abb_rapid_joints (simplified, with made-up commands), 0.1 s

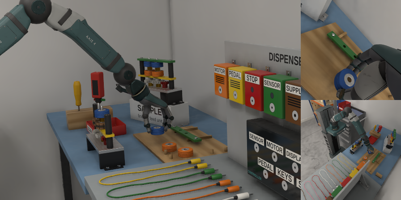R joints 0 44 93 6 0, 703 19 884, -1 0 -100, 100 1 -1, 42, tips 15 18 124, 21 75 125, 4 75 125. Torso joints 625. Base. Camera 59 -1483 1320, 38 90 -20, 92 -40 -6
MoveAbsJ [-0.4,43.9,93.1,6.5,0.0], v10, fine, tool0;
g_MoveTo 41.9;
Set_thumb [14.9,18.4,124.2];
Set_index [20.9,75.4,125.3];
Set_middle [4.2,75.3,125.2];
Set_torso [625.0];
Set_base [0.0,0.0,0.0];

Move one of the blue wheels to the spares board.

MoveAbsJ [-0.3,47.5,92.0,3.5,-0.1], v200, fine, tool0;
g_MoveTo 26.9;
Set_thumb [16.2,34.5,121.1];
Set_index [20.3,64.2,123.3];
Set_middle [4.8,70.1,124.1];
